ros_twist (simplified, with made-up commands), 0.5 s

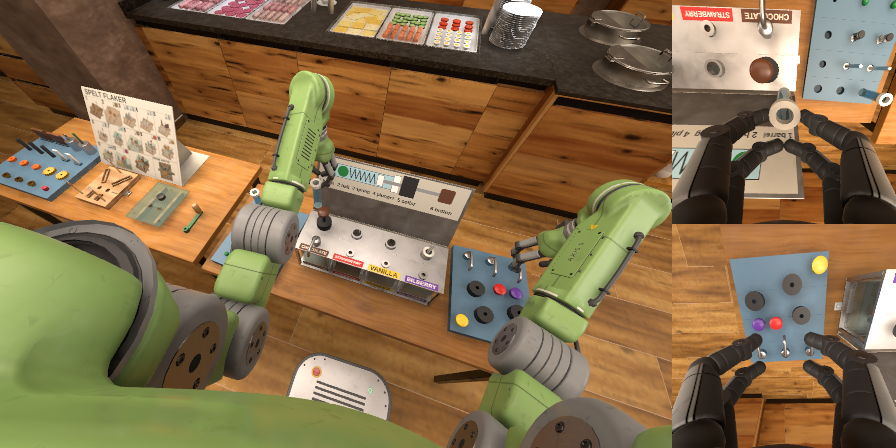R 494 -379 236, 0 0 -100, 4 100 0, 46, tips 18 -31 147, 18 31 146, -18 31 146, -18 -31 146. L 586 218 283, 1 1 -100, 4 100 1, 28, tips 18 23 146, 18 -21 146, -18 -7 142, -18 8 142. Base. Camera 101 20 836, 52 16 -84, 28 -96 0

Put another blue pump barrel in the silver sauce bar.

right_twist: {linear: {x: 0.000, y: -0.001, z: -0.001}, angular: {x: 0.00, y: 0.00, z: 0.00}}
right_gripper: {position: 0.046}
right_thumb: {thumb_x: 0.000, thumb_y: 0.000, thumb_z: 0.000}
right_index: {index_x: 0.000, index_y: 0.000, index_z: 0.000}
right_middle: {middle_x: 0.000, middle_y: 0.000, middle_z: 0.000}
right_ring: {ring_x: 0.000, ring_y: 0.000, ring_z: 0.000}
left_twist: {linear: {x: -0.028, y: -0.271, z: -0.014}, angular: {x: 0.00, y: 0.00, z: 0.00}}
left_gripper: {position: 0.013}
left_thumb: {thumb_x: 0.000, thumb_y: -0.007, thumb_z: -0.002}
left_index: {index_x: 0.000, index_y: 0.012, index_z: -0.004}
left_middle: {middle_x: 0.000, middle_y: 0.010, middle_z: -0.005}
left_ring: {ring_x: 0.000, ring_y: -0.010, ring_z: -0.005}
cmd_vel: {linear: {x: 0.000, y: 0.000}, angular: {z: 0.000}}
